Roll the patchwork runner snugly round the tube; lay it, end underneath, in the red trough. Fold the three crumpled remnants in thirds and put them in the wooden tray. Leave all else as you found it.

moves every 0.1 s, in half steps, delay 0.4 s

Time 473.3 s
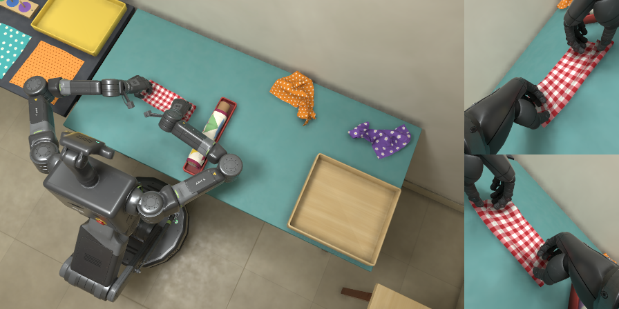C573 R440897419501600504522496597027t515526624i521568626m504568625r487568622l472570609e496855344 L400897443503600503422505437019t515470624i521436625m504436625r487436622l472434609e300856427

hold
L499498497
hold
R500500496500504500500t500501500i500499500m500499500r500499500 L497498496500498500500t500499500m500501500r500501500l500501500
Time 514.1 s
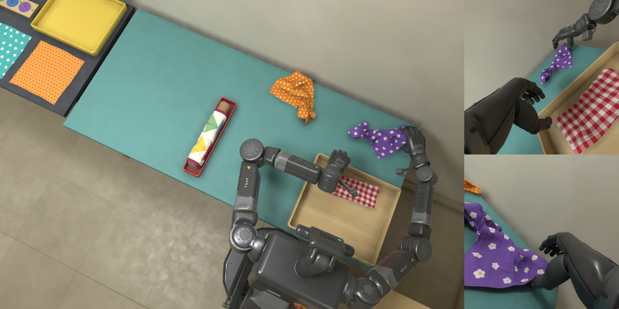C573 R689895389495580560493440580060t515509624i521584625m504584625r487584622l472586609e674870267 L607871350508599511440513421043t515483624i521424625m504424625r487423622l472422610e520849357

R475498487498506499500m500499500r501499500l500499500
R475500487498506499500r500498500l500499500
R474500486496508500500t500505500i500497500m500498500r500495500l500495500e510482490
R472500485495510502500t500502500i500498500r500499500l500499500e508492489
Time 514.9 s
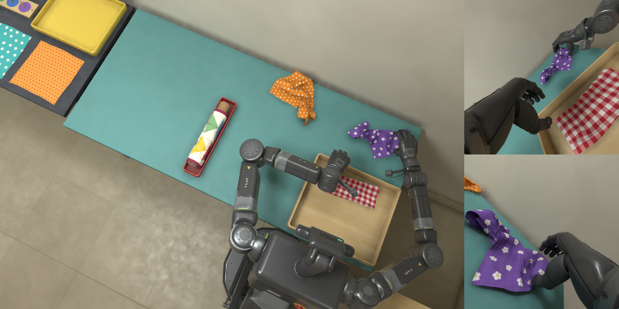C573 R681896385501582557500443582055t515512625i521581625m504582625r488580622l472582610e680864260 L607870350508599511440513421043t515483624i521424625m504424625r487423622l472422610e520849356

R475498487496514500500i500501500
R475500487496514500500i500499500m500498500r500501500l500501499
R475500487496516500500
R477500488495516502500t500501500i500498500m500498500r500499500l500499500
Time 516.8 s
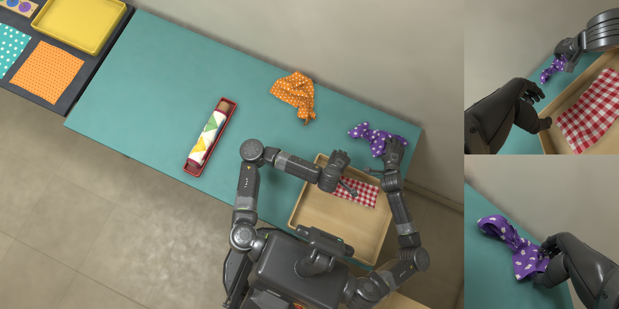C573 R669897378515587548525450583046t515516624i521577625m504578625r488577622l472580609e675878258 L607870350508599511440513421043t515483624i521424625m504424625r487423622l472422610e520849357

R490498488
R491498491
R493498492
hold
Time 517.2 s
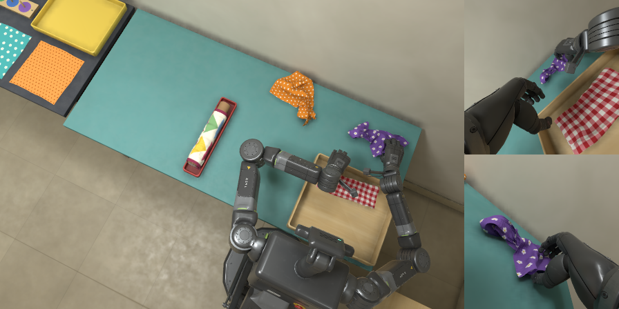C573 R669896376515587548525450583046t515516624i521577625m504578625r488577622l472580609e675878257 L607870350508599511440513421043t515483624i521424625m504424625r487423622l472422610e520849357

hold
hold
hold
R496496500500496500500
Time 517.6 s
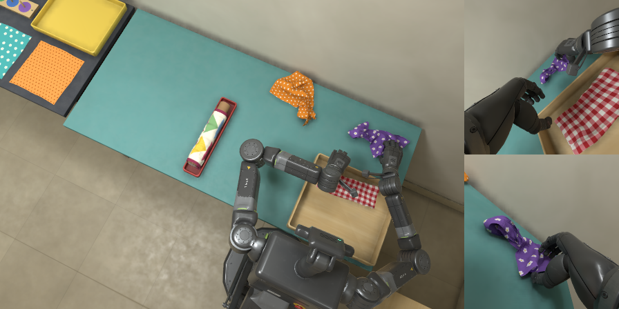C573 R667896374515586548525450583046t515516624i521577625m504578625r488577622l472580609e676879255 L607870350508599511440513421043t515483624i521424625m504424625r487423622l472422610e520849357

R494496499497490501500
R492496498497484501500
R491496500497480501500
R489496499497478501500
R489496499496476500500
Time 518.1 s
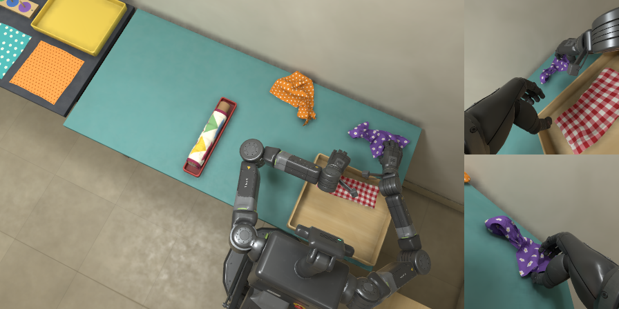C573 R667896374514587548524450583046t515516624i521577625m504578625r488577622l472580609e676879255 L607870350508599511440513421043t515483624i521424625m504424625r487423622l472422610e520849357

R488498501496476500500
R492496502496478500500
R491496504497478501500
R491496504497476501500
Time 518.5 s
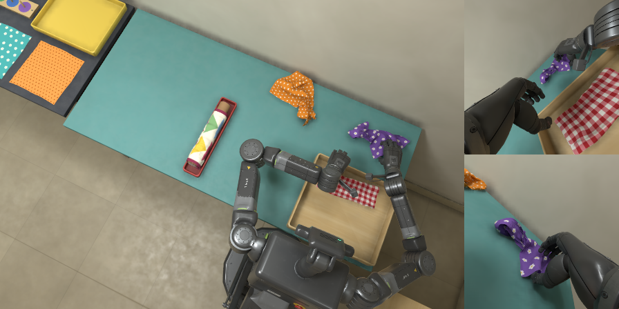C573 R665896374507588547512452587046t515516624i521577625m504578625r488578622l472580609e678875254 L607870350508599511440513421043t515483624i521424625m504424625r487423622l472422610e520849357

R490496506496476500500
R492496507496478500500
R493498510496480500500
R495498509497482501500e499480520
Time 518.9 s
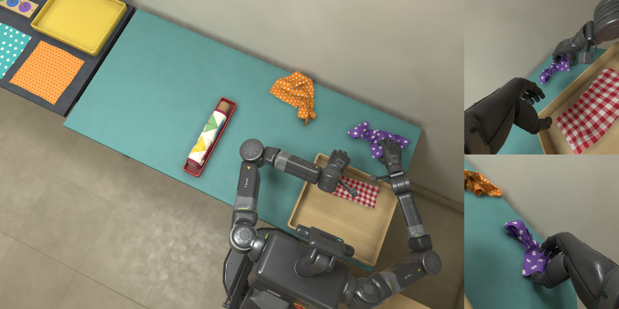C573 R663896375499589545498455589046t515516624i521577625m504578625r488578622l472580609e681869254 L607870350508599511440513421043t515483624i521424625m504424625r487423622l472422610e520849357

R495496509498486499500
R494496506500490500500
R494496503500494500500
hold
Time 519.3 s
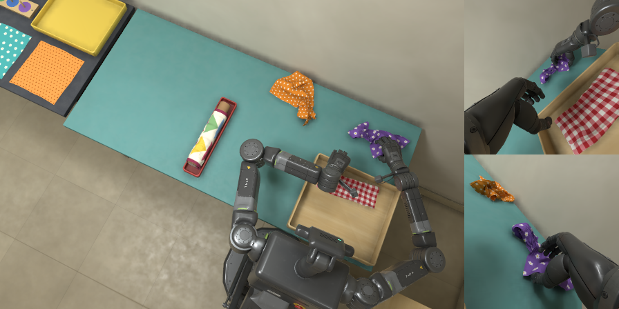C573 R662897376493590542485457589046t515516624i521577625m504578625r488578622l472580609e681864257 L607870350508599511440513421043t515483624i521424625m504424625r487423622l472422610e520849357

hold
hold
R497500496498496499500t500502500r500496500l500496500
R497502496495494497500t501506499i500497500m500499500r500495500l500495500
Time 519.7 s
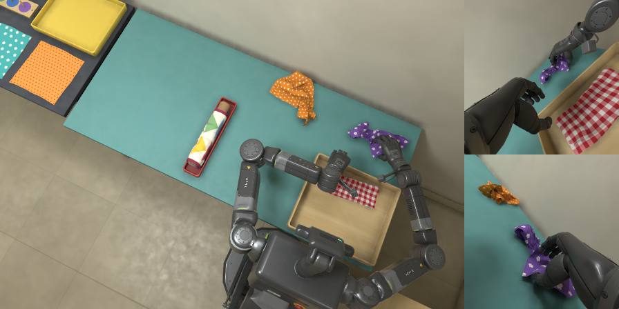C573 R661896377490591541480458588046t515516624i521577625m504578625r488578622l472580609e681862259 L607870350508599511440513421043t515483624i521424625m504424625r487423622l472422610e520849356

R497502496494492499500t500502500i500498500m500498500r500498500l500498500
R496500495494492499500t500504500i500495500m500495500r500496500l500496500
R496500495494490499500t500503500i500495500m500495500
R496500495495490497500t500504500i500495500m500495500r500495500l500495500
R496500495495492497500t500504500i500495500m500495500r500496500l500496500
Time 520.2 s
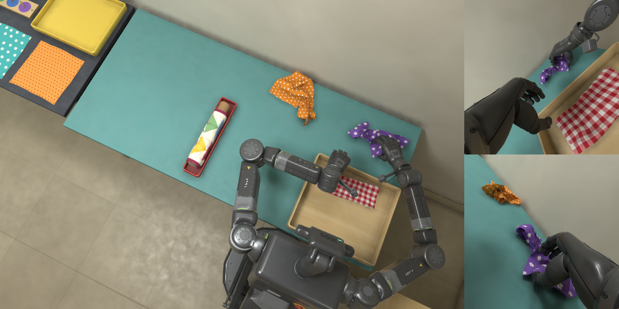C573 R661897377490592539477460589042t515520624i521575625m504577625r488574622l472576609e681862260 L607870350508599511440513421043t515483624i521424625m504424625r487423622l472422610e520849356

R496500495495492497500i500495500m500495500r500495500l500495500
R497500496495492497500t500504500i500495500m500495500r500496500l500496500
R498500495496494498500t500504500i500495500m500495500r500495500l500495500
R498500495496494500500t500504500i500495500m500495500r500495500l500496500
